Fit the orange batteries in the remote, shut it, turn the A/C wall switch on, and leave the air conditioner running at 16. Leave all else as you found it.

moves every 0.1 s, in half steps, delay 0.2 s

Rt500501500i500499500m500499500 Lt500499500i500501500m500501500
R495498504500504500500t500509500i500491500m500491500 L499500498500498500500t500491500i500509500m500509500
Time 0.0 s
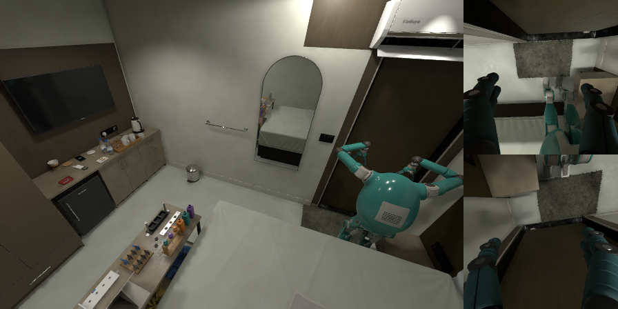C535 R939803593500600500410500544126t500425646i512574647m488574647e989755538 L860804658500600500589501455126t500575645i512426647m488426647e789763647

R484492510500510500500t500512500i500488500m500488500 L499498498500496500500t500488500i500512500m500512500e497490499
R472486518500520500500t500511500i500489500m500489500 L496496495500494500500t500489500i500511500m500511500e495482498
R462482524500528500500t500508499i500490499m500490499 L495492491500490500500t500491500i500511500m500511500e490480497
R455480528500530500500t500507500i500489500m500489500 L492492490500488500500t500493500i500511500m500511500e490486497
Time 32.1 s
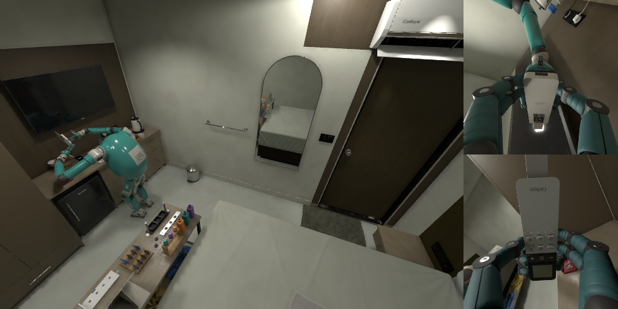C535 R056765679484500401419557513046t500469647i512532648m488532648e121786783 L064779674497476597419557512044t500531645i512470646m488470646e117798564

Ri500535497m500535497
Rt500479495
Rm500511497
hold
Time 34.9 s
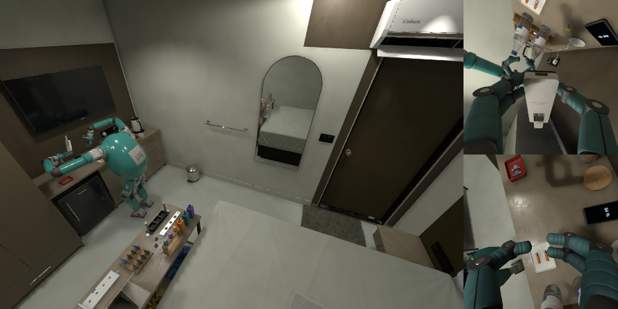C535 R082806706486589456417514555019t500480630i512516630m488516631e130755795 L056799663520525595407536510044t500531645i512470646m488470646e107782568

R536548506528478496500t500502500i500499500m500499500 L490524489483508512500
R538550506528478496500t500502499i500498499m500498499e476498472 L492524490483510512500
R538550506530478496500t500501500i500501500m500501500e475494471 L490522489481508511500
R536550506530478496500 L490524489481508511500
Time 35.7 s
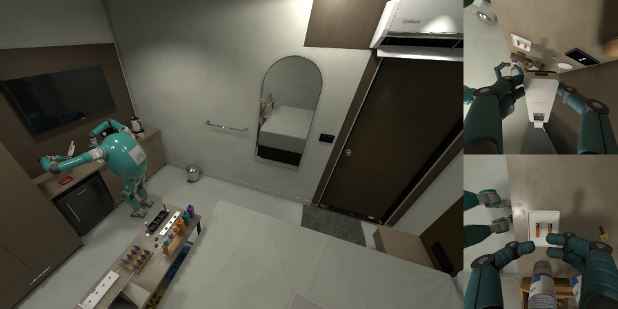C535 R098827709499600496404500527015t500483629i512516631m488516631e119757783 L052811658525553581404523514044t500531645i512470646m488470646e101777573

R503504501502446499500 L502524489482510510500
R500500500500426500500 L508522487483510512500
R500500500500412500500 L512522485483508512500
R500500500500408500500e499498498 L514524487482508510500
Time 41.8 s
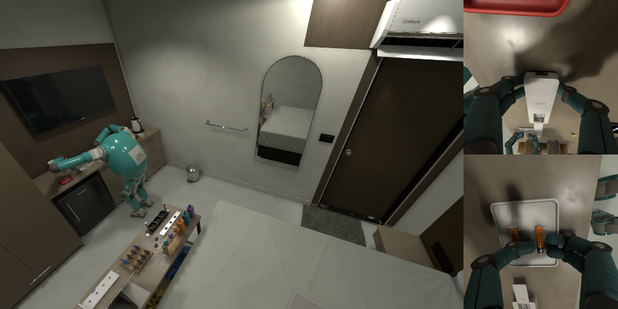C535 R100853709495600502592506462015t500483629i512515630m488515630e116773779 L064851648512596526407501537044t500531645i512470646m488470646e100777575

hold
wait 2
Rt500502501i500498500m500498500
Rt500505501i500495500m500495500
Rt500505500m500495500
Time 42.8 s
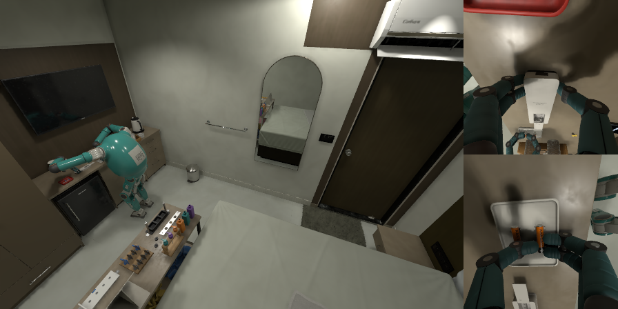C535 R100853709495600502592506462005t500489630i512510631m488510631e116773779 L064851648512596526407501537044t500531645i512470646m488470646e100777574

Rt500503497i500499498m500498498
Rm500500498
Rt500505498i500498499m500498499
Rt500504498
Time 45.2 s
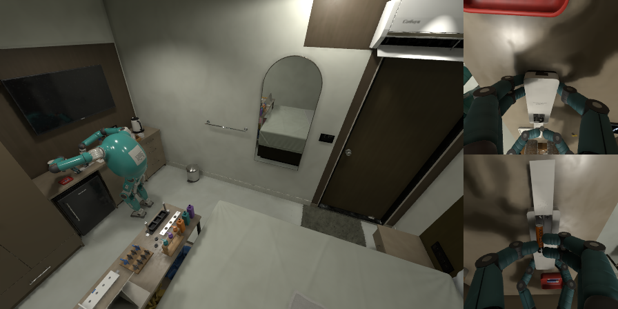C535 R071845672489596473594501465004t500488629i512510631m488510631e107777756 L064851648512596526407501537044t500531645i512470646m488470646e100777574

R500500500
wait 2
R501504502
R503508503500502500500
R503510503
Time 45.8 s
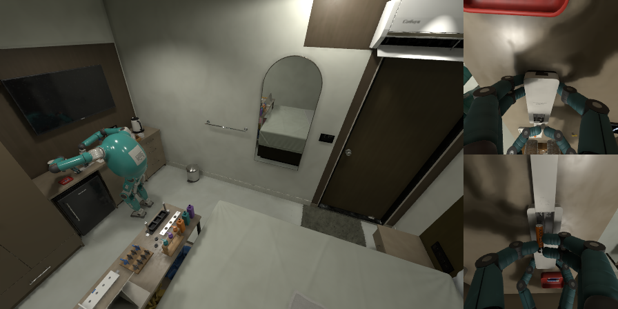C535 R071845671489596473594501465004t500488629i512510631m488510631e107778756 L064851648512596526407501537044t500531645i512470646m488470646e100777574

R503510501
R500510500
R499510498
R499508498
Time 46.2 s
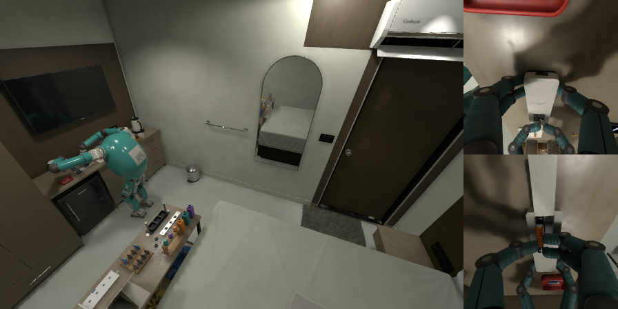C535 R072848672489596473593501464004t500488629i512510631m488510631e107779756 L064851648512596526407501537044t500531645i512470646m488470646e100777574

R500508500
R500510500
R500510500
R500510500
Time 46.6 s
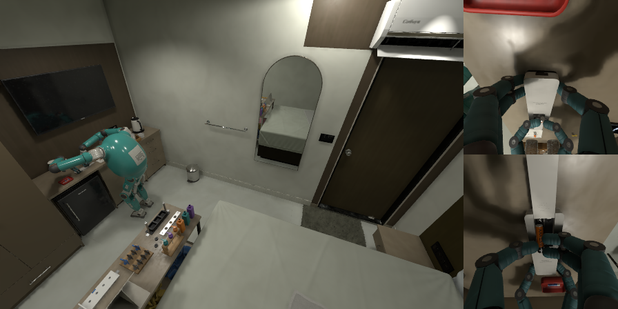C535 R072849672489596473593501464004t500488629i512510631m488510631e107780756 L064851648512596526407501537044t500531645i512470646m488470646e100777574

R500500500
hold
hold
hold
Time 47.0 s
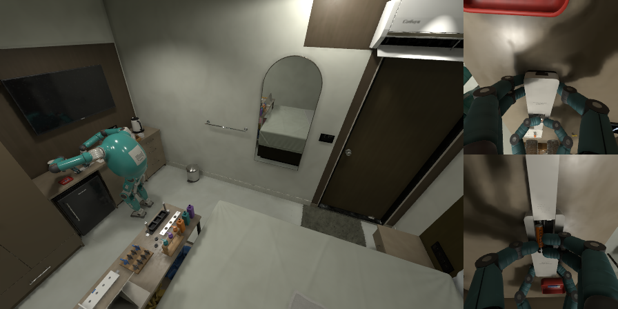C535 R072850672489596473593501464004t500488629i512510630m488510631e107780756 L064851648512596526407501537044t500531645i512470646m488470646e100777574

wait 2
Rt500502499i500498499m500498499
Rt500501500i500499500m500499500
Rt500499500i500501500m500501500
Rt500497500i500503500m500503500
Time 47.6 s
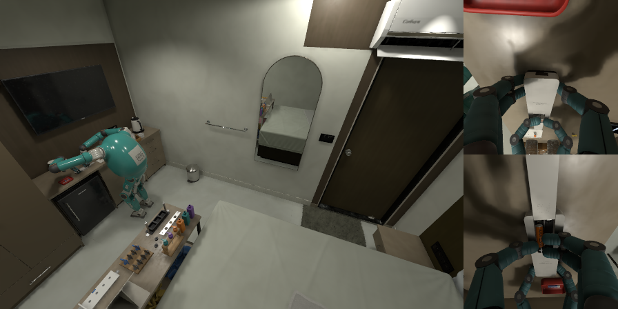C535 R072850672489596473593501464005t500488630i512510630m488509631e107780756 L064851648512596526407501537044t500531645i512470646m488470646e100777574

Rt500496500i500505500m500505500
Rt500496500i500505500m500505500
R500500500i500505501
Ri500504501
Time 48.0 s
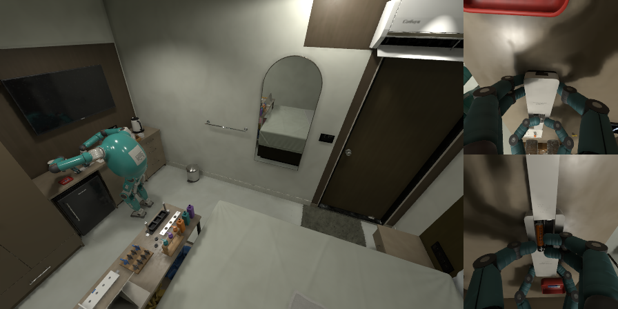C535 R071850672489596473593501464011t500485630i512512630m488513631e107780756 L064851648512596526407501537044t500531645i512470646m488470646e100777574

hold
Ri500503501
Ri500503501
hold
R500500500
hold
R499496498
R499490496
R494484489i500501501
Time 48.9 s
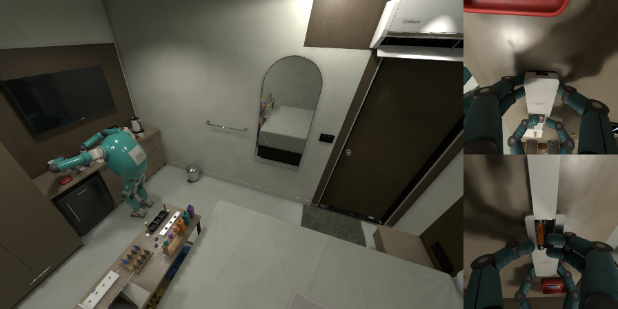C535 R071849672489596473593501464015t500483630i512516630m488515631e107780756 L064851648512596526407501537044t500531645i512470646m488470646e100777574

R483482481i500499500m500501500
R474484475
R474492473
R479500476
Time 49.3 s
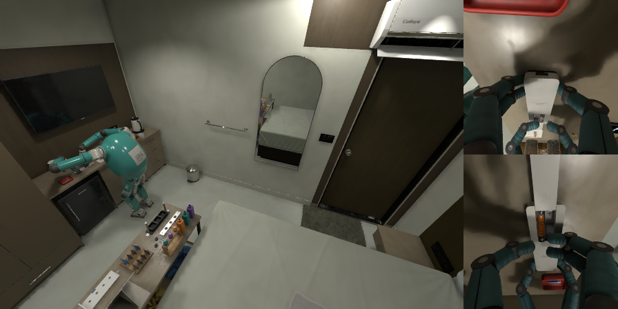C535 R069846669489596473593501464016t500483630i512517631m488515631e106778751 L064851648512596526407501537044t500531645i512470646m488470646e100777574

R488508485
R497510497
R503510508
R505506513
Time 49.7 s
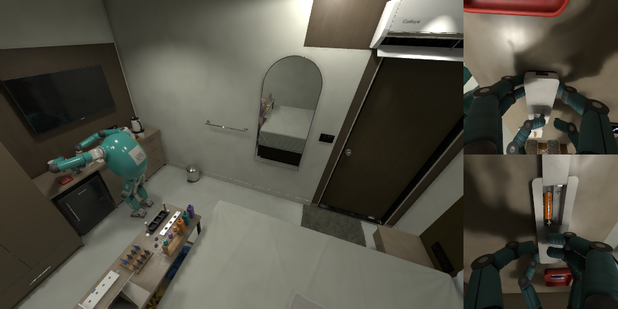C535 R065847665489596473593501464016t500483630i512516631m488516631e106780747 L064851648512596526407501537044t500531645i512470646m488470646e100777574

R507506514
R505506515
R505506513
R503506509
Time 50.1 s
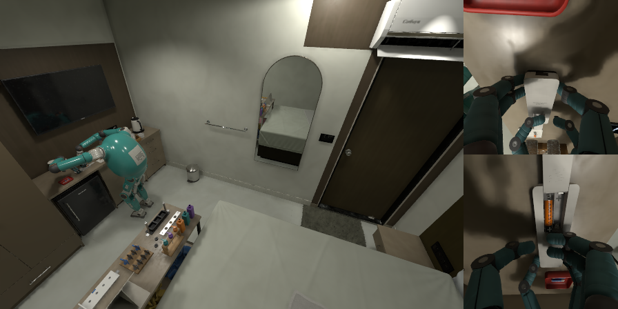C535 R066848667489595472593501464016t500483630i512516631m488516631e106780750 L064851648512596527407501537044t500531645i512470646m488470646e100777575

R499506504
R497504499i500499500
R497502492
R497496492
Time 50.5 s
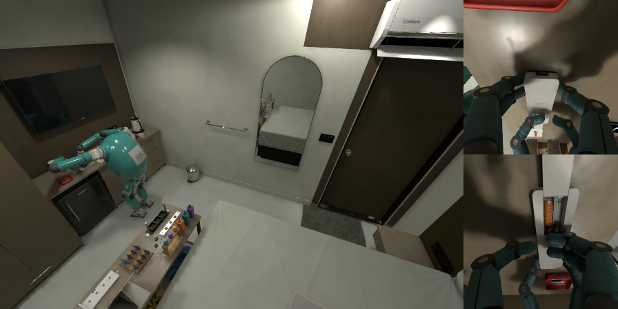C535 R067848668489595472593501464016t500483630i512516631m488516631e106780750 L064851648512596527407501537044t500531645i512470646m488470646e100777575

R499490498
R502490506
R506496513
R508504512
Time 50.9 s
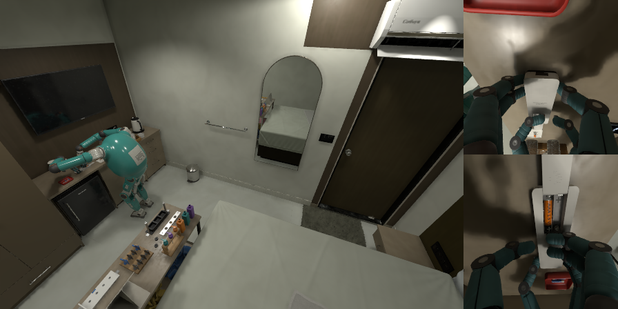C535 R066847667489596473593501464015t500483630i512515631m488516631e106780750 L064851648512596526407501537044t500531645i512470646m488470646e100777574

R505512509
R501516504
R501514502
R501514502i500501501
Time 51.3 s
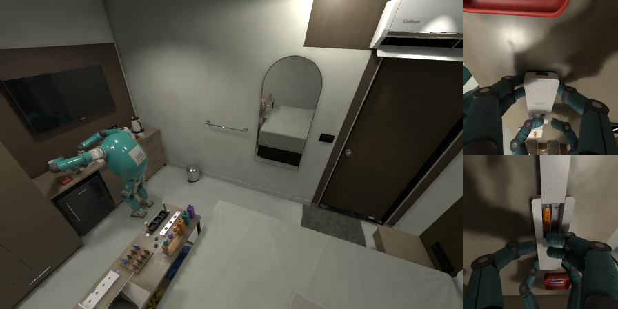C535 R068849669489596473593501464015t500483630i512515630m488516631e107781752 L064851648512596526407501537044t500531645i512470646m488470646e100777574

R499514503
R498510501i500502502
hold
R501508502i500503503
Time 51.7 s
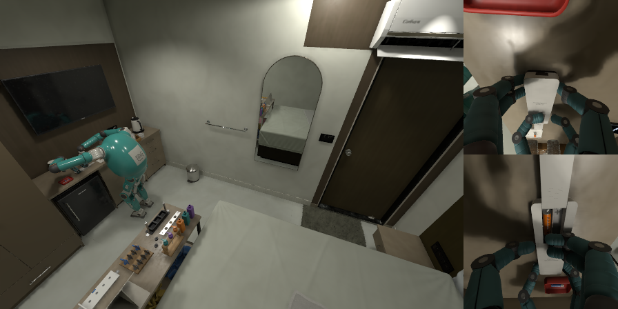C535 R068850669489596473593501464015t500483630i512514629m488516631e107782752 L064851648512596526407501537044t500531645i512470646m488470646e100777574

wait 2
R502496506502500499500i500504504
R504484511504500499500e498480505
R509468520506500498500
R517458530509500497500i500499500
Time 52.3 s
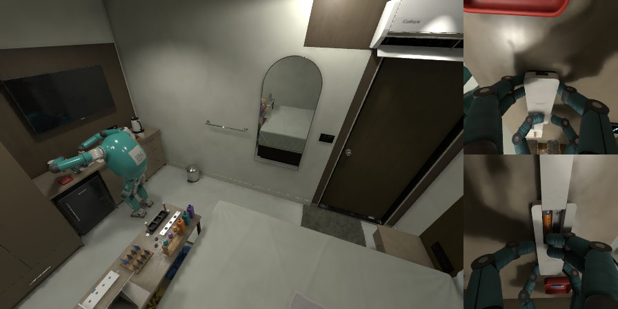C535 R068849671490596474593500464016t500483630i512517632m488516631e107780752 L064851648512596526407501537044t500531645i512470646m488470646e100777574

R529468551511502494500i500498499
R540480571513502494500i500498498
R547492585514500493500
R550498589514500493500e520478565
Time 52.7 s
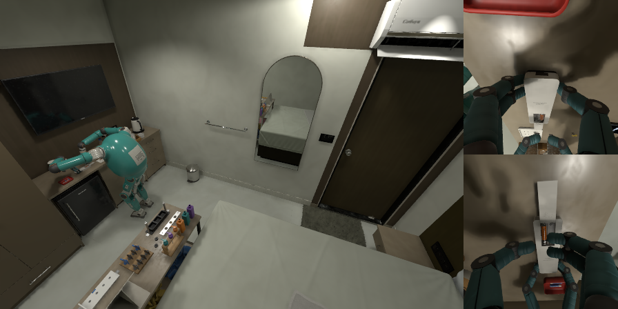C535 R074842682493598482593500463016t500483630i512516632m488516631e108774761 L064851648512596527407501537044t500531645i512470646m488470646e100777574

R550502589514502493500e524478562
R547504587514500493500
R541510577513500494500
R535518564511500494500
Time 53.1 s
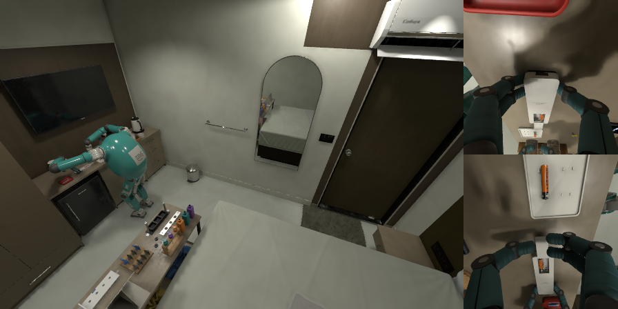C535 R086842704497600494593500463016t500483630i512515631m488516631e113769775 L064851648512596526407501537044t500531645i512470646m488470646e100777574

R524518545509500497500
R515514524506500498500
R506508511
hold
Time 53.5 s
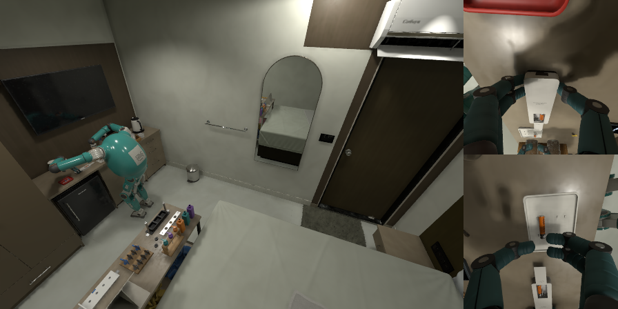C535 R091846712499600499593500463016t500483630i512515631m488516631e117770781 L064851648512596526407501537044t500531645i512470646m488470646e100777574

R500500500
Lt500478494m500519494
hold
R499508498
R501518497502498499500
R504522499
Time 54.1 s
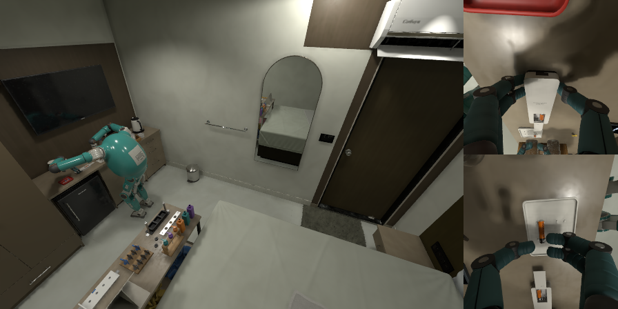C535 R091846713500600499593500463016t500483630i512515631m488516631e117770781 L064851648512596526407501537044t500532645i512470646m488471646e100777574

R502522499500498500500
R500520500
R500516500
R500512500
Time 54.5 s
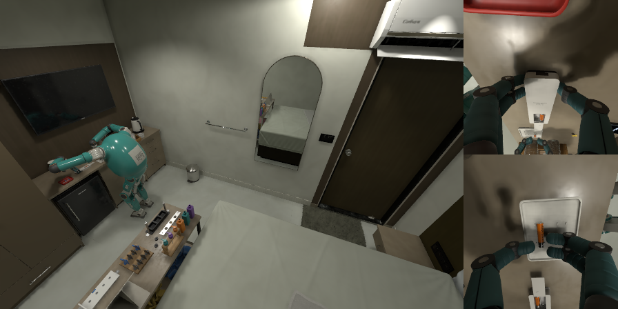C535 R092851712500600500593500464016t500483630i512515631m488516631e117773780 L064851648512596526407501537044t500532645i512470646m488471646e100777574

R500510500
hold
hold
hold
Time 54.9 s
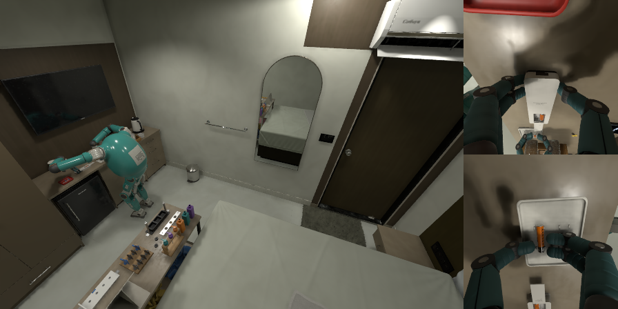C535 R092853712500600500593500464016t500483630i512515631m488516631e117774780 L064851648512596526407501537044t500532645i512470646m488471646e100777574

Rt500505500i500495500m500494500
hold
Ri500495500
Rt500504500i500495500m500494500
Rt500499500i500495500m500499499
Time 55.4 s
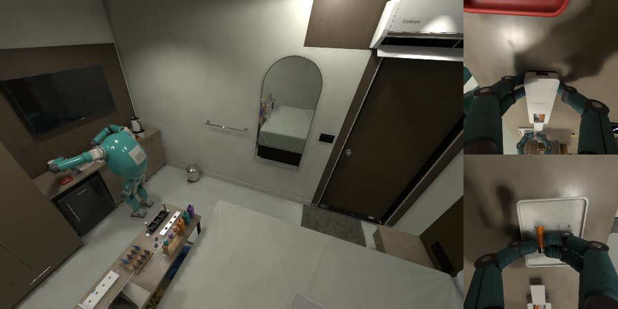C535 R092853712500600500593500464007t500487630i512511631m488511631e117774780 L064851648512596526407501537044t500532645i512470646m488471646e100777574

Rt500498500i500498500
Rt500501498i500499499m500497498
Rt500504497i500499498m500497498
Rt500504498m500497499
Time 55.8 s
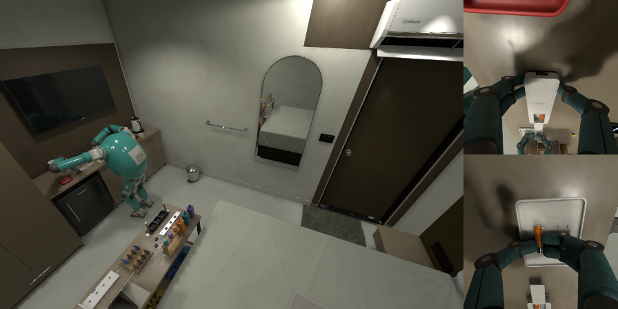C535 R092853712500600500593500464006t500486630i512509631m488510630e117774780 L064851648512596526407501537044t500532645i512470646m488471646e100777574

hold
hold
R499490498500504500500
R498478494500508500500
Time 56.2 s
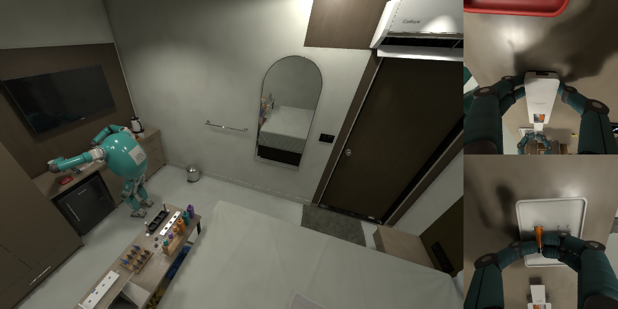C535 R092853712500600500593500464005t500488629i512509630m488509630e117774780 L064851648512596526407501537044t500532645i512470646m488471646e100777574

R495464491500514500500e496476495
R494456487500518500500e494472494
R491458480500522500500e491478486
R487468469500524500500e484488474
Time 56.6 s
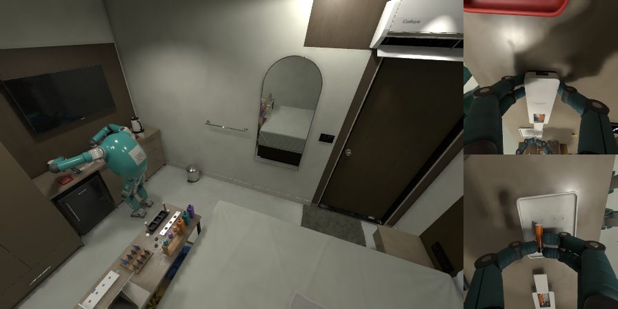C535 R091846711500600500589500455005t500488629i512509630m488509631e116770779 L064851648512596526407501537044t500532645i512470646m488471646e100777574

R478480448500524500500e475494454
R473494435500526500500 Lt500476493
R476498443500522500500
R482500460500520500500
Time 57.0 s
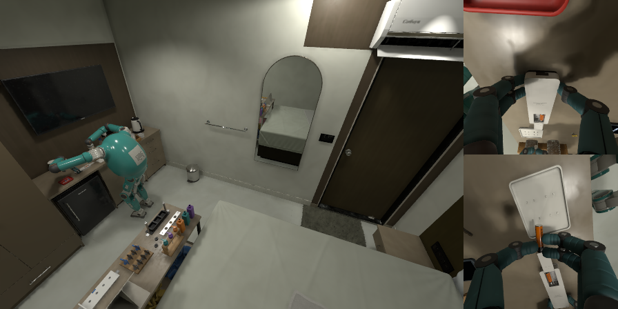C535 R086841700500600500579500439005t500488629i512509630m488509631e111769770 L064851648512596526407501537044t500532645i512471646m488471646e100777575

R491500480500536500500
R498500494498558501500m500497498
R500502500499578503500
R500500500501592502500e500500500
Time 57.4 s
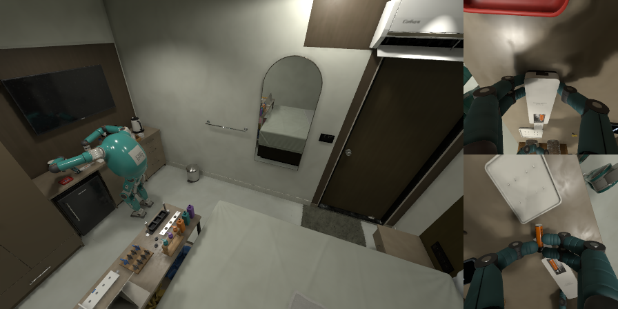C535 R084841695500600499551500414005t500488629i512509630m488509630e109770765 L064851648512596526407501537044t500532645i512471646m488471646e100777575

R500500500500598500500
R500500500500600500500
R500500500500600500500e499502498
R500500500500600500500
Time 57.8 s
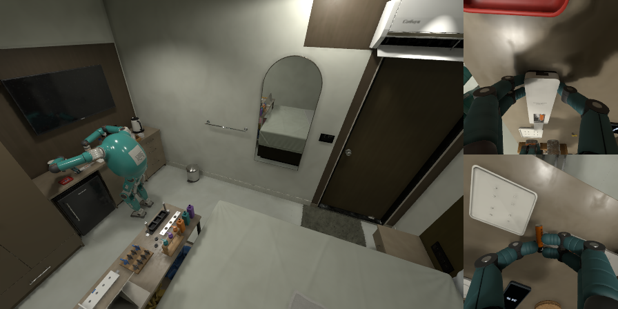C535 R084841695499600500489500401005t500488629i512509630m488509630e109771765 L064851648512596526407501537044t500532645i512471646m488471646e100777575

R500500500500600500500
R500500500500600500500e500502500
R500500500500600500500
R500500500500598500500
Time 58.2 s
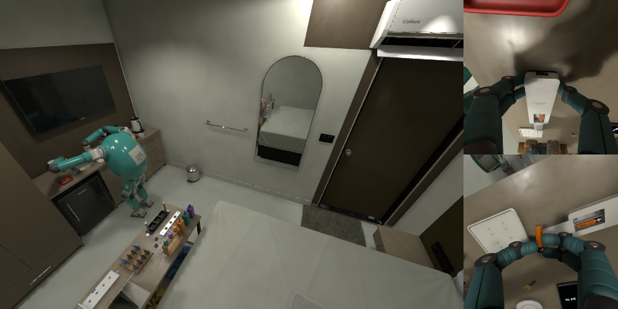C535 R084841694500600500423500436005t500488629i512509630m488509630e109772764 L064851648512596526407501537044t500532645i512471646m488471646e100777574

R500502500500586500500
R499500498501570502500e499500496
R494500487504546501500
R488498472508526499500
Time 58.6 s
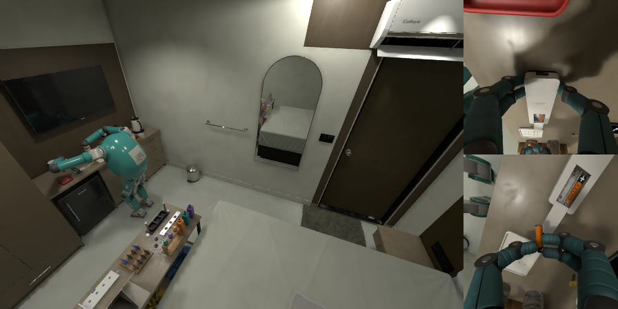C535 R084841694500600501400500499005t500488629i512509630m488509630e109773764 L064851648512596526407501537044t500532645i512471646m488471646e100777574

R482500453514524497500
R475502441518528498500
R475510441518530498500
R480516450518530498500
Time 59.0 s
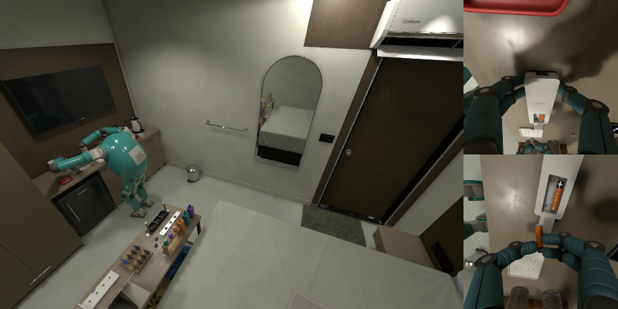C535 R080842685503599510401501517005t500488629i512509630m488509630e105773749 L064851648512596526407501537044t500532645i512471646m488471646e100777575

R486516465515524499500
R490514476510516499500
R494508487504508501500
hold
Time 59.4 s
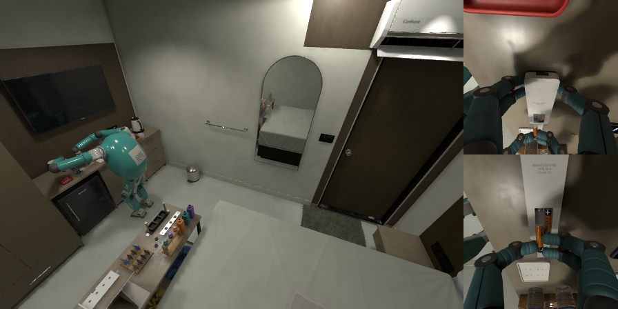C535 R077845677508598520406500535005t500488629i512509630m488509630e105775732 L064851648512596526407501537044t500532645i512471646m488471646e100777575

hold
R501500502500500500500t500503499i500498500m500496497
R500502500
R500504500
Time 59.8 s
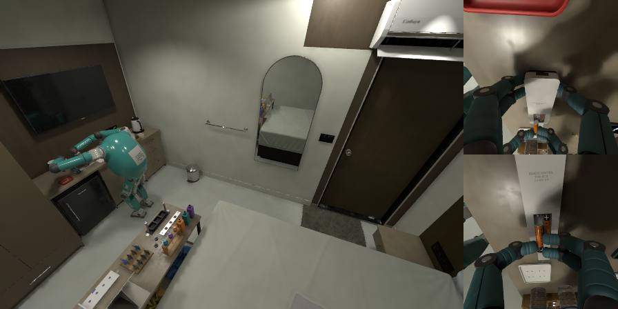C535 R077845677507598521407499536005t500487629i512509630m488509630e105775731 L064851648512596526407501537044t500532645i512471646m488471646e100777575

R500508500
R500510500
R500510500
R502510499
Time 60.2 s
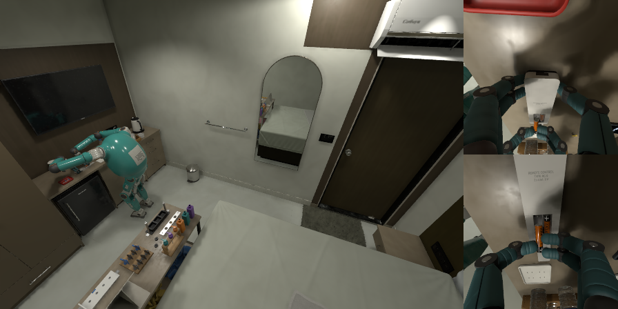C535 R076847677507598521407499536004t500487630i512509631m488509630e105776731 L064851648512596526407501537044t500532645i512471646m488471646e100777574

R502510499
R500510500
R500510500
R500510500
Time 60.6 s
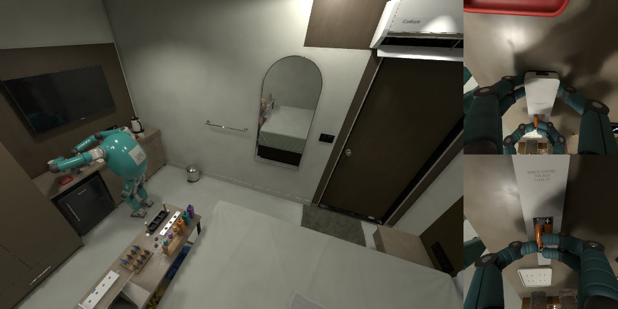C535 R076849677507598521407499536004t500487630i512509631m488509630e105777730 L064851648512596526407501537044t500532645i512471646m488471646e100777574

R500510500
R500500500m500497499
hold
hold
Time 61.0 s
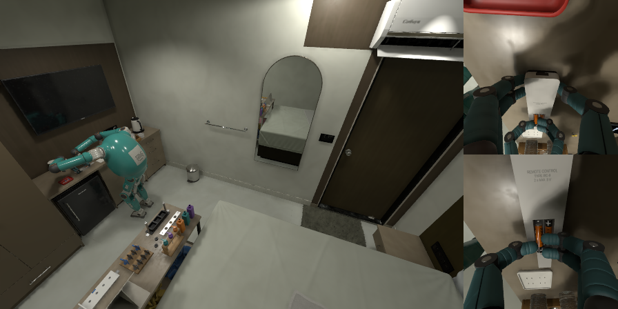C535 R077850677507598521407499536005t500487629i512509631m488509630e105778730 L064851648511596527407501537044t500532645i512471646m488471646e100777574

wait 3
Rt500502499
Rt500501500i500499500m500499500
Rt500499500i500501500m500501500
Rt500498500i500502500m500502500
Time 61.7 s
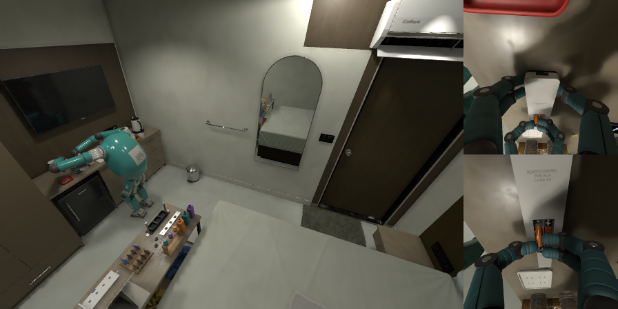C535 R077850677507598521407499536005t500488630i512509631m488509630e105778730 L064851648511596526407501537044t500532645i512471646m488471646e100777574

Rt500496500i500504500m500504500
Rt500495500i500505500m500505500
hold
R500500500t500497500i500504500
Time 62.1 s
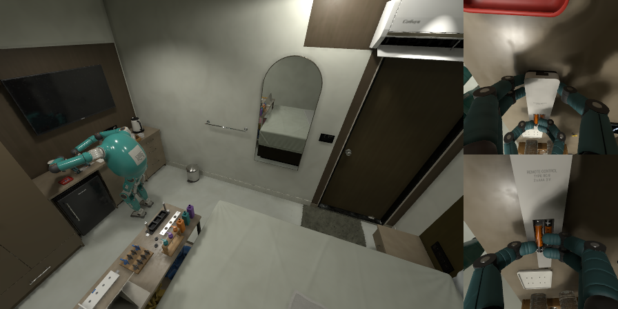C535 R077850677507598521407499536010t500485629i512512631m488512630e105778730 L064851648512596526407501537044t500532645i512471646m488471646e100777574

Rt500497500
Rt500499500i500503501
Rt500501500
hold
Ri500502501
hold
R500498500
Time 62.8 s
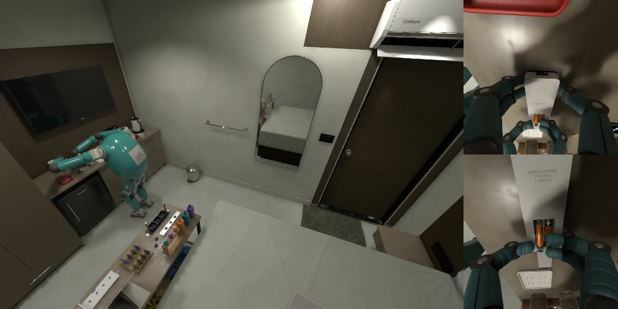C535 R077850676507598521407499536015t500483629i512515631m488514630e105778730 L064851648512596526407501537044t500532645i512471646m488471646e100777575

R501492504
R503486508
R512484515m500501500
R522486522
R528494524i500499499
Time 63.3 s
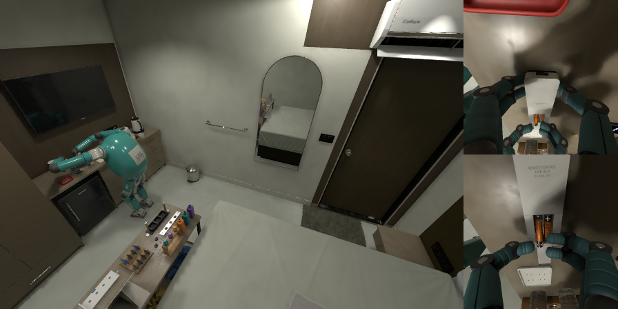C535 R078847678507598521407499536016t500483629i512516631m488515630e105777733 L064851648512596527407501537044t500532645i512471646m488471646e100777575

R526500525
R515506520
R505510509
R501510497
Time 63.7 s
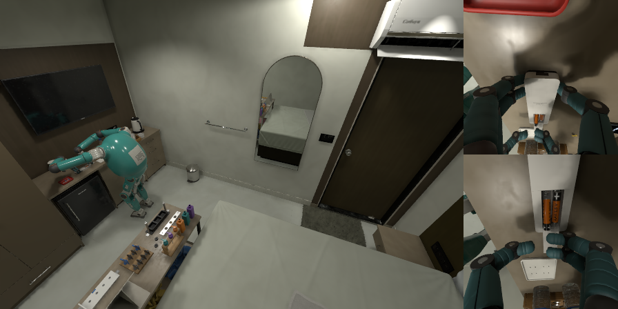C535 R083847683507598521407499536016t500483629i512516630m488515630e105776740 L064851648512596527407501537044t500532645i512471646m488471646e100777574

R496508489
R495504485
R495504485
R495504487
